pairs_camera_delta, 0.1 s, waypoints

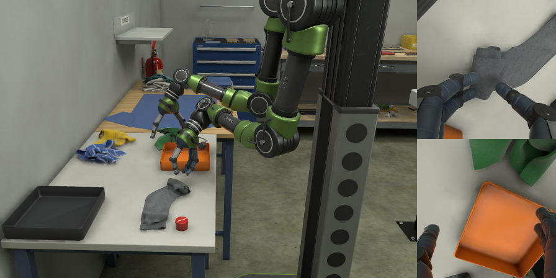R -166 -29 1626, -1 93 36, 87 -17 47, 126, tips 0 -75 145, 12 74 147, -12 74 146. L -95 112 1369, -20 96 19, -72 -1 -70, 23, tips 0 21 145, 12 -19 146, -12 -20 146. Base. Camera 686, 1 -93 -37

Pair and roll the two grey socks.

R: position x=+1 y=+1 z=+0 thumb thumb_x=+0 thumb_y=+0 thumb_z=+0 index index_x=+0 index_y=+0 index_z=+0 middle middle_x=+0 middle_y=+0 middle_z=+0 | L: position x=+1 y=+13 z=+9 rotation rx=-0.3 ry=-0.3 rz=+0.6 grip=+7 thumb thumb_x=+0 thumb_y=+4 thumb_z=+0 index index_x=+0 index_y=-4 index_z=+0 middle middle_x=+0 middle_y=-4 middle_z=+0 | base forward=+0 left=+0 turn_left=+0.0
